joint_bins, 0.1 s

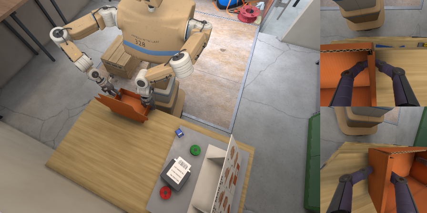R joints 92 43 -106 110 -51 3 72, 374 -165 897, 4 43 -90, 9 90 43, 4, tips 0 -9 142, 0 12 143. L joints 102 -4 -118 81 -63 15 81, 395 64 888, 0 1 -100, 10 100 1, 3, tips 0 7 146, 0 -12 145. Torso joints 517. Base. Camera 795 301 1833, -41 -16 -90, -29 96 -4

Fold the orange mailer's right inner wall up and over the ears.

128 128 128 128 128 128 128 1 128 128 128 128 128 128 128 128 128 128 128 128 128 0 128 128 128 128 128 128 128 128 128 128
